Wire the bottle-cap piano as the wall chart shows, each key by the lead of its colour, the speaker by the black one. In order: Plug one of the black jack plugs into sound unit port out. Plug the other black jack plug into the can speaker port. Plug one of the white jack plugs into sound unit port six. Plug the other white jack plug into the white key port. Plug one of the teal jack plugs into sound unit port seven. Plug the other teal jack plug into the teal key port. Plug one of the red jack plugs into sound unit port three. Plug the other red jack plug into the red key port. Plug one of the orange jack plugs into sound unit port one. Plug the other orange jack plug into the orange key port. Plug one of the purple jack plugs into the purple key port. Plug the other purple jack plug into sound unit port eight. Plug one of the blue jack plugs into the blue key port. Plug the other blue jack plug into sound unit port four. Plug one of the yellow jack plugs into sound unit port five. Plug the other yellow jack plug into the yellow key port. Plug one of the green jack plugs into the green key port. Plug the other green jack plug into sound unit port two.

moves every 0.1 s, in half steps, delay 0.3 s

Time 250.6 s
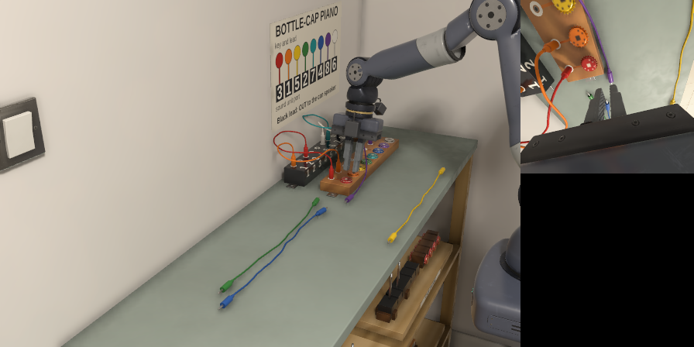C523 R551644580486598483587504451012e615545541

hold
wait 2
R504500501
hold
R502498500
hold
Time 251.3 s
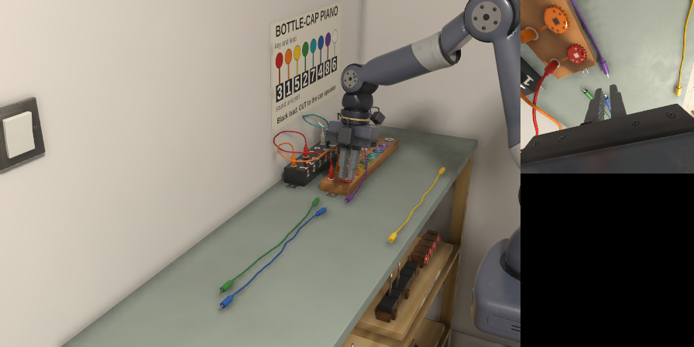C523 R548646575486597479583500444012e613546541

hold
R507468507
R510442512
R508458510
hold
R502498500
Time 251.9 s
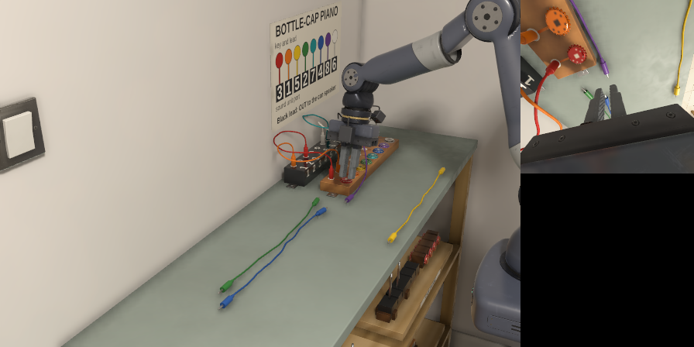C523 R549643576486597479583500444012e614546541

hold
R502500500498500502504
R505510507488496508500
R507520514481494513505
R509524518476492516500
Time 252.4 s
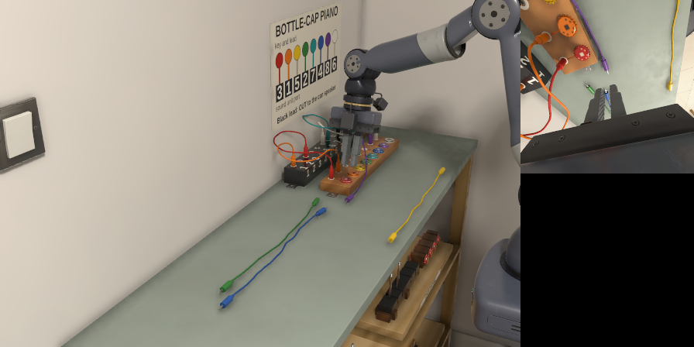C523 R550638577486597479583500444012e616545540

R511522516474492515500
R511522516474492515500
R511522516474492515500
R511522516475494513500
R511520515479494512500
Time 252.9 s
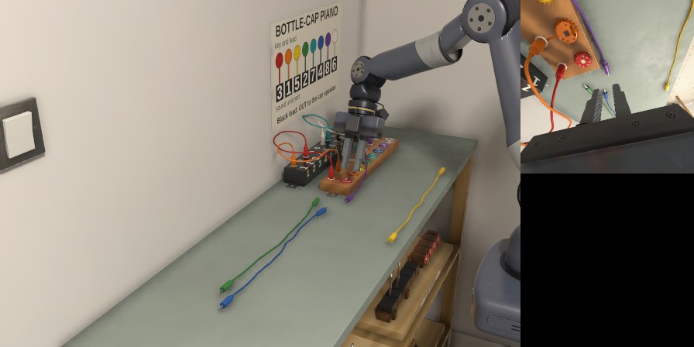C523 R551643581478590461586500449021e614548549

R507512507486496509500
R504502503
hold
hold
hold
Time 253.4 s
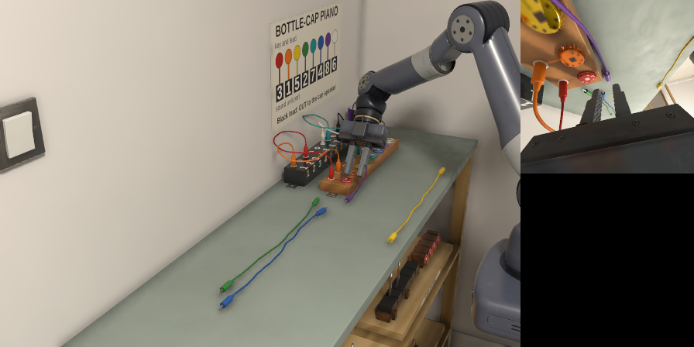C523 R554648585471577443589500455021e612556561

hold
R500500498
R501500496
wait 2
R500498500
hold
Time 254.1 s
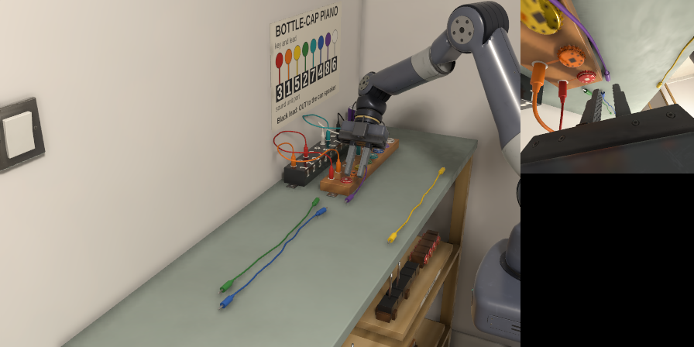C523 R554648585471576442589500455021e612556561

R497498493507500497495
R493498486516504491500
R490496480523506486496
R490494478526506485500
R488494477526508485500
R488494479525508487500
R490494480525506487500
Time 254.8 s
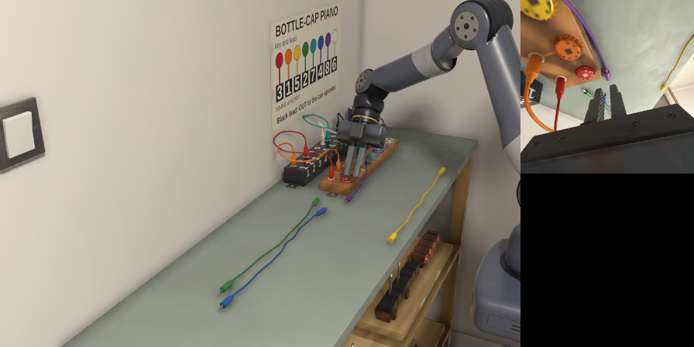C523 R552648582474583451588500452012e612552555

R490494480526506485500
R491494482518506489500
hold
R502498500502500498500
hold
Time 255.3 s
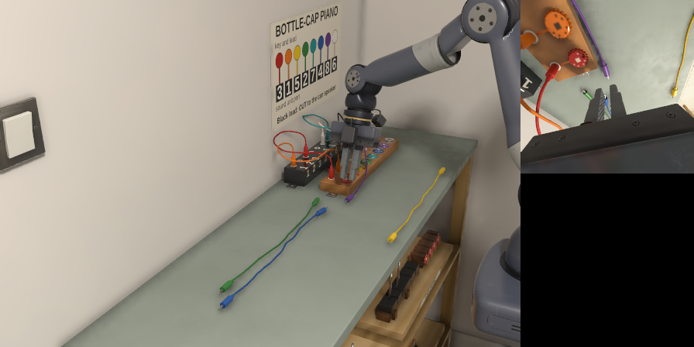C523 R549647576484595475585500447012e613547543

hold
R507470506
R510444510
R509456508
R504486503
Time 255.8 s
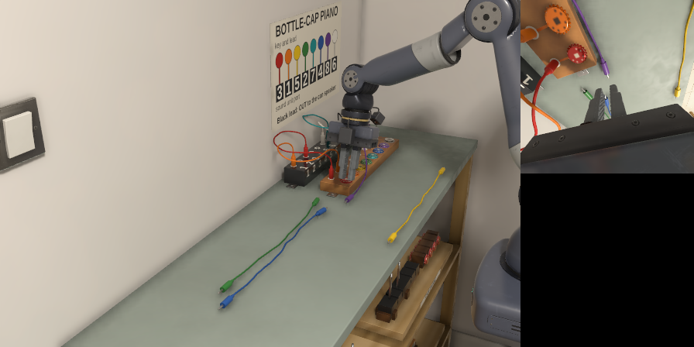C523 R548646575486597479584500446012e613546541

hold
hold
hold
hold
R505508507489498506504
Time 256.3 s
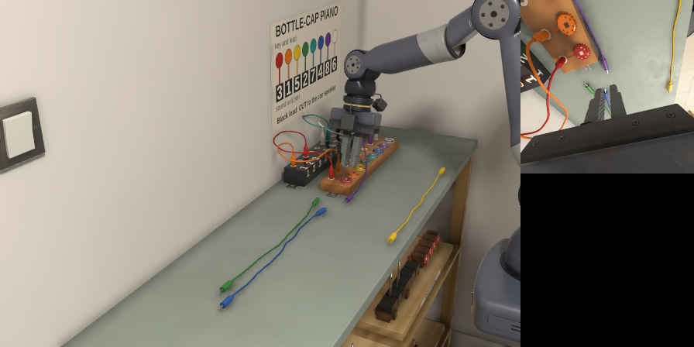C523 R550638577486597479584500446012e616545540

R509518516479496512509
R510522520474494515500
R511522516474492515500
R511522516474492515500
R511522516476494516500
R511522516477494514500
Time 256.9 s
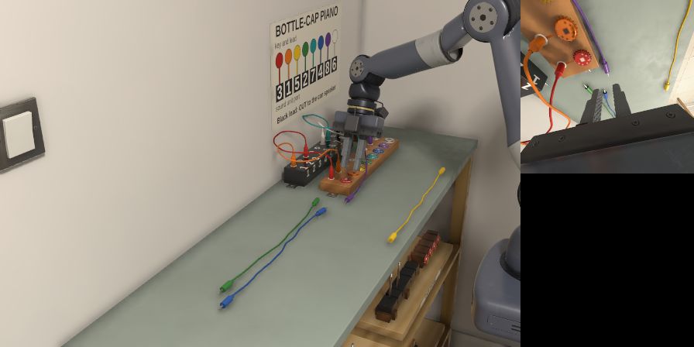C523 R551642580479591463586499449021e614547546

R509518514477494512500
R506510509486496509500
hold
R502498498500500500500
hold
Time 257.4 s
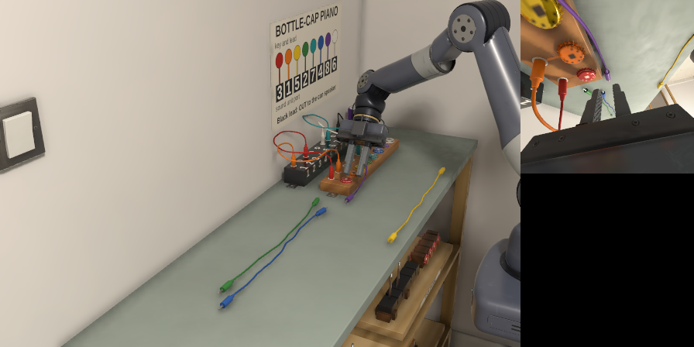C523 R554648585471577443589500455021e612555560

R500502498500498500500
R496510491504486499500
R493518482509474496503
R492522478509468496500
R492522480509470496500
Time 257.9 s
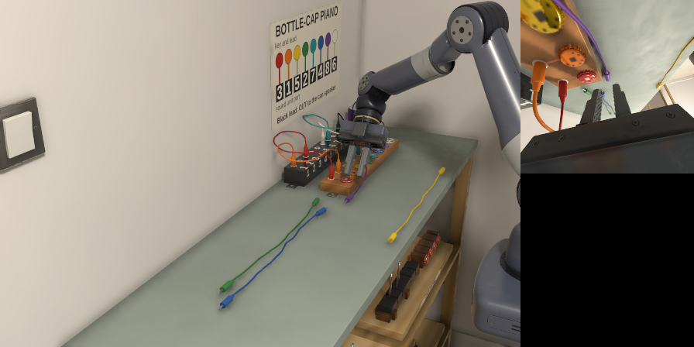C523 R554648585472577442590500456021e612556561

R493524484509476498500
R495524485506482499500
R496524487504490499500
R498524487502496498500
R502516492500498500500
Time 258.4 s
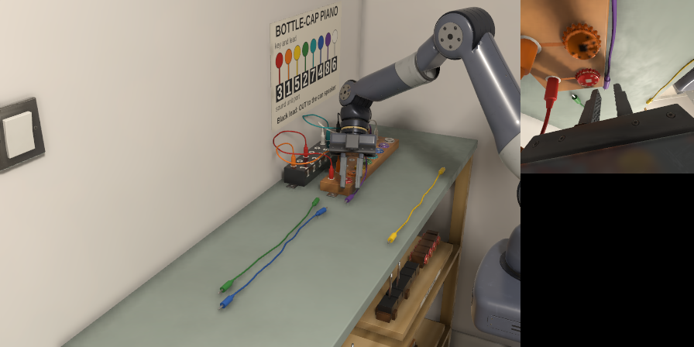C523 R551655580489582444598500481024e605559560

hold
hold
R502500500498500498476
hold
hold
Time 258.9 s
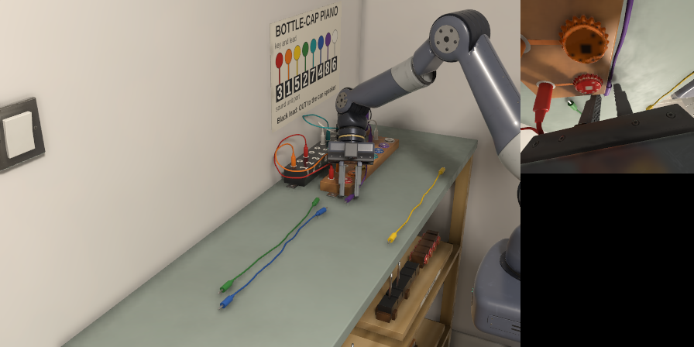C523 R551659578491583445599501485024e603560560

hold
hold
hold
R502496498500500500500
R509476508505498503500
R518454522513492507500
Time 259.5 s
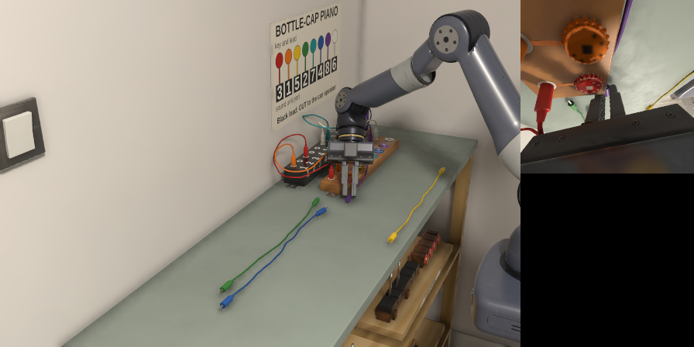C523 R551659578492583445599500485011e602560560

R527442536520488510500
R536444546524484511500
R543450551526482511500
R544456556528482512500
R547458560530482512500
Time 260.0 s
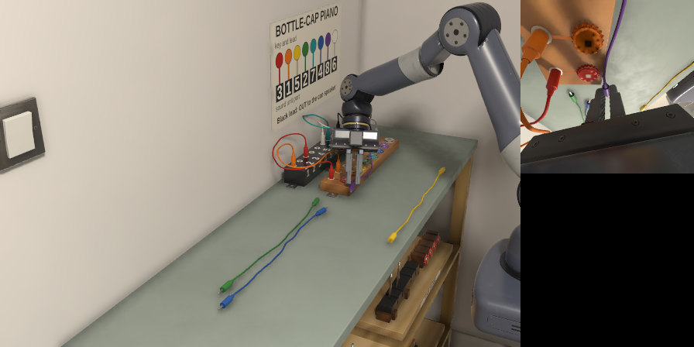C523 R554651583490587452599506490010e608555557

R548460565530482512500
R548462565530482514500
R547462562528482512500
R547460562528482512500
R547460562530484512500
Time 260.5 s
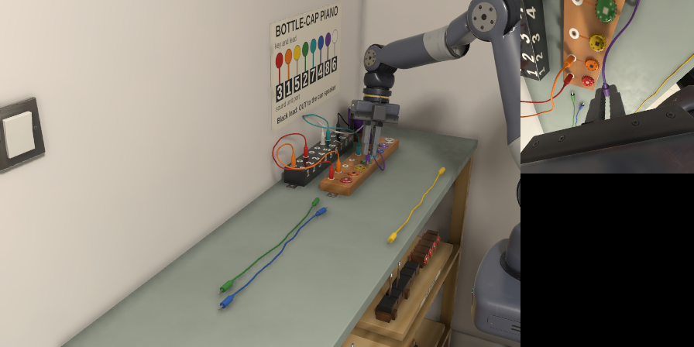C523 R566638599485596475598518511010e619547551

R547460562530484514500
R545460560528482512500
R541462561528482512500
R532466562530482512500
R512476562530482514500
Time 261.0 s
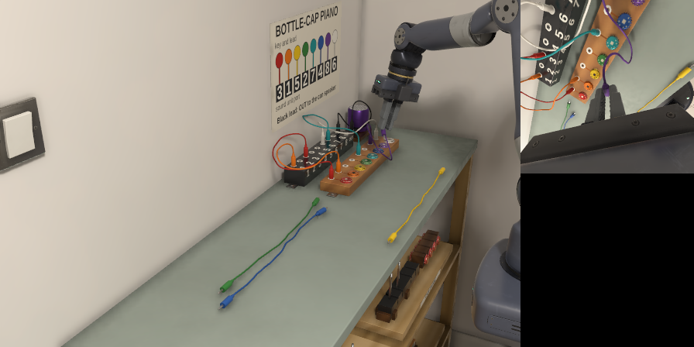C523 R578628617474597498591525533010e629543546

R488488561528482514500
R465502560528482512500
R447510559530484512500
R437514561530482514500
R435516558530482514500
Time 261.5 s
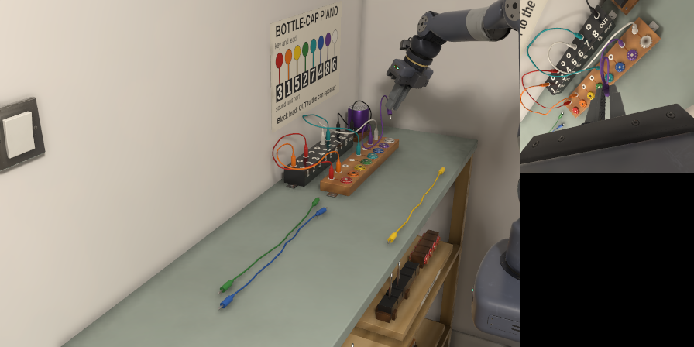C523 R583620634461590518580524555010e633543547

R435516558530482514500
R436516556530482514500
R436522552530482514500
R442530545529482516500
R452540535526484513500
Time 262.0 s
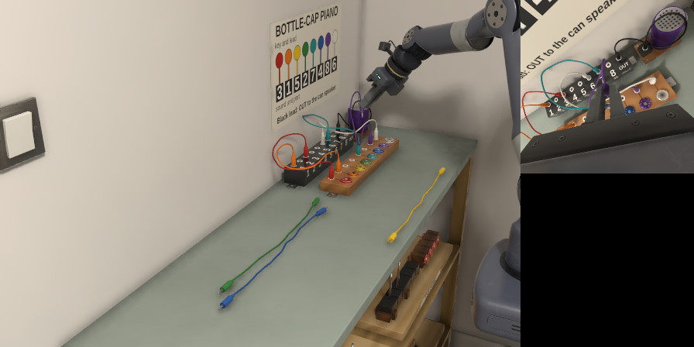C523 R567624651446577533567516573010e627549557

R462550525522486511500
R475556513518490510500
R486554507513494507500
R493532503505496503500
R498508498
